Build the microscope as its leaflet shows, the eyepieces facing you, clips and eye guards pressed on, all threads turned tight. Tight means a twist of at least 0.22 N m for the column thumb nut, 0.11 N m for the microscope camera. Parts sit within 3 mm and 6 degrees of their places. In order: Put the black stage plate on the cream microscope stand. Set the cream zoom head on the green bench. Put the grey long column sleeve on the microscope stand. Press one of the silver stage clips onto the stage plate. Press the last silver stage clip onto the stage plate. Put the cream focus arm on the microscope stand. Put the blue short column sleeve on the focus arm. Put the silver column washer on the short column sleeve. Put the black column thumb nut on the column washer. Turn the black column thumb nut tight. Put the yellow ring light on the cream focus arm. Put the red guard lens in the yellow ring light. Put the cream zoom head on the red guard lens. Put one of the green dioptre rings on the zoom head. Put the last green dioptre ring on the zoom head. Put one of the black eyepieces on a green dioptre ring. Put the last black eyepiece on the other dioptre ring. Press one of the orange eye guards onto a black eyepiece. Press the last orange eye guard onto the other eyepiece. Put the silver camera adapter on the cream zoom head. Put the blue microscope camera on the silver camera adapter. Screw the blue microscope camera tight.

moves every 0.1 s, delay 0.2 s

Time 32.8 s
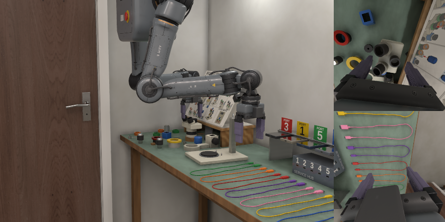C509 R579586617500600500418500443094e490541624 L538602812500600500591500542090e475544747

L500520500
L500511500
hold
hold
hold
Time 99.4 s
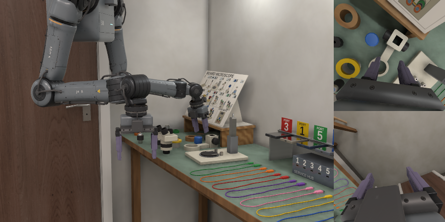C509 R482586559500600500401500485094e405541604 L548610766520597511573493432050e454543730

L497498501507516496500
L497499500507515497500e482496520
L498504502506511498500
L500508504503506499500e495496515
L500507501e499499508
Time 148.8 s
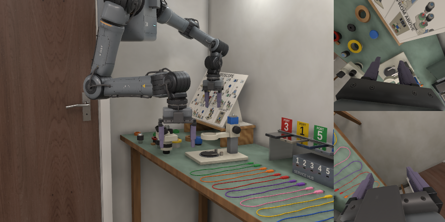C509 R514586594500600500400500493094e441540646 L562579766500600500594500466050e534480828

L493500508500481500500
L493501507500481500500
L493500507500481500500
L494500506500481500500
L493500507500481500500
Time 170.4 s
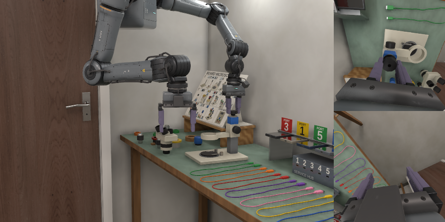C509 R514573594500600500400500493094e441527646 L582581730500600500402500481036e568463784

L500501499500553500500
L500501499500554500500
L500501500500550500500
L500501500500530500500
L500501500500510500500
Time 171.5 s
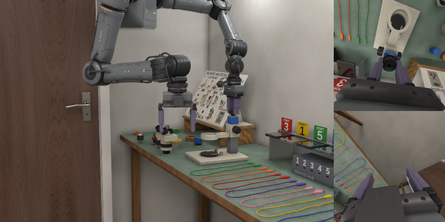C509 R514573594500600500400500493094e441527646 L582581730500600500455500589036e570458780

L501500500
hold
L500500500500487500500
L500500500500465500500
L500501500500451500500
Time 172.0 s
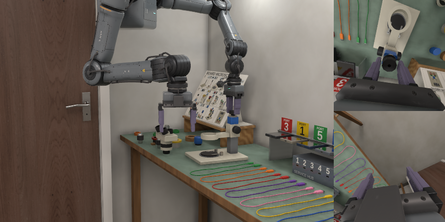C509 R514573594500600500400500493094e441527646 L582581730500600500455500589046e570458780

L500501500500447500500
L500500500500446500500
L500499500500446500500
L500500500500446500500
L500500500500446500500
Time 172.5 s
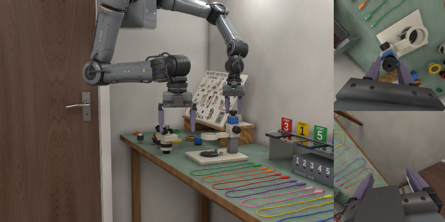C509 R514573594500600500400500493094e441527646 L582581730500600500403500523046e567465785

L500500500500447500500
L500500500500447500500
L500501500500446500500
L500501500500446500500e495509503
L500500500500446500500
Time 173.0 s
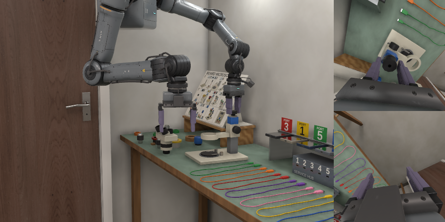C509 R514573594500600500400500493094e441527646 L582581730500600500430500429046e564472789

L500499500500446500500
L500500500501446500500
L500500499500446500500
L500500499500447500500
L500501501500447500500
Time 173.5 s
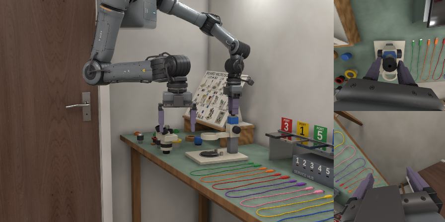C509 R514573594500600500400500493094e441527646 L582581730500600500526500403046e560478791

L500501500500446500500e496508501
L500500500500446500500
L500499500500446500500
L500500500500446500500
L500500500500446500500
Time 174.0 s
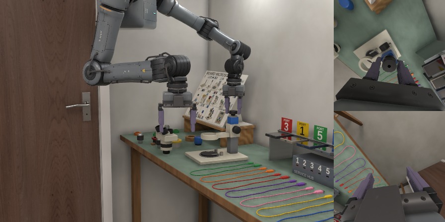C509 R514573594500600500400500493094e441527646 L582581730500600500596500472046e557484793

L500500499500447500500
L500500500500447501500e499501499
L500500500500446501500e501498499
L501500500500446500500e500500500
L499501500500446500500e500501500
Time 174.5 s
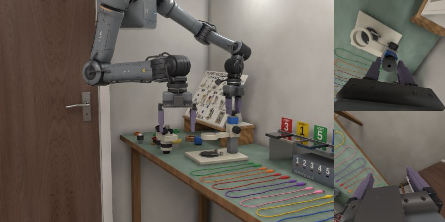C509 R514573594500600500400500493094e441527646 L582581730500600500573500568046e554488793

L499500500500446500500
L500500500500446500500
L500500500500458500500e497505499
L500500500500480500500
hold
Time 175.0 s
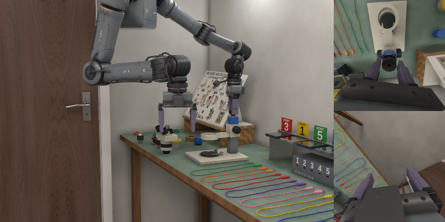C509 R514573594500600500400500493094e441527646 L582581730500600500479500598046e553490793

hold
hold
L501500500500501500460
L501500500500500500460
L500500500500500500460
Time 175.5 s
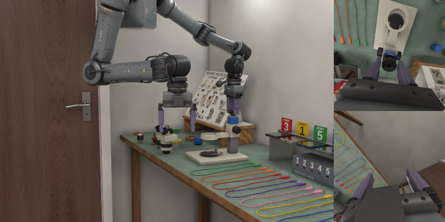C509 R514573594500600500400500493094e441527646 L582581730500600500462500592046e553490793

hold
hold
hold
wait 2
L500500500500500500463
hold
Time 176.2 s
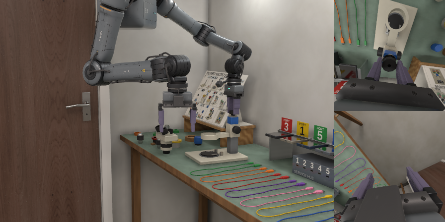C509 R514573594500600500400500493094e441527646 L582581730500600500462500593037e553490793

L500500500500512500500
L500500500500534500500
L500500500500549500500
L500500500500554500500
L500500500500546500500
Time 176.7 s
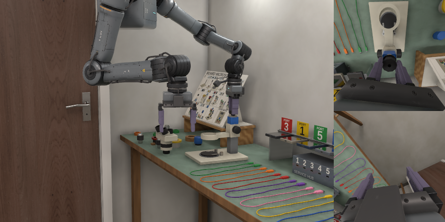C509 R514573594500600500400500493094e441527646 L582581730500600500495500600036e553489793

L500500501500531500500e505492500
L500500501500521500500
L500500501500518500500
L500500501500518500500
L500500501500518500500
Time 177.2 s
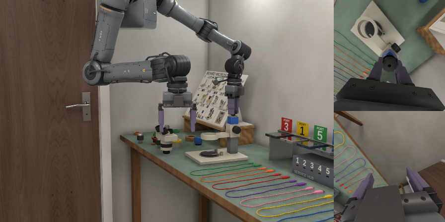C509 R514573594500600500400500493094e441527646 L582581730500600500558500581036e556485792

L500500501500526500500
L500500501500540500500
L500500501500550500500
L500500501500554500500e507488498
L500500501500546500500
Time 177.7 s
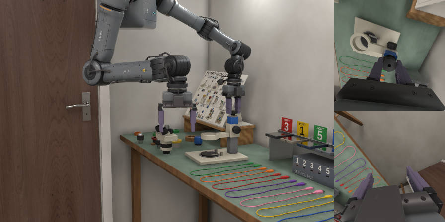C509 R514573594500600500400500493094e441527646 L582581729500600500593500537036e557483792

L500500501500531500500
L500500501500521500500
L501500501500518500500
L501500501500518500500
L501500501500518500500
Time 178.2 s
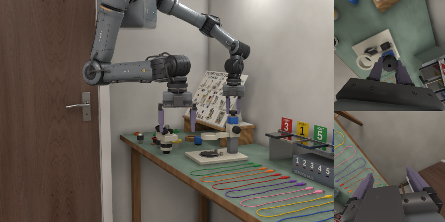C509 R514573594500600500400500493094e441527646 L582581730500600500596500471036e560479791

L501500501500526500500
L501500501500540500500e506490497
L501500501500542500500
L501500501500531500500
L501500501500521500500
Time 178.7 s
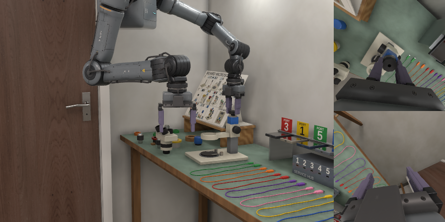C509 R514573594500600500400500493094e441527646 L582581730500600500566500425036e562476791

L501500501500518500500
L501500501500518500500
L501500501500517500500
L501500500500526500500
L501500500500541500500e506489494
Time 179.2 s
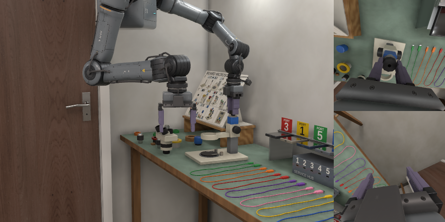C509 R514573594500600500400500493094e441527646 L582581730500600500531500405036e563473790

L501500500500542500500
L501500500500530500500
L501500500500521500500
L501500500500518500500
L501500500500518500500
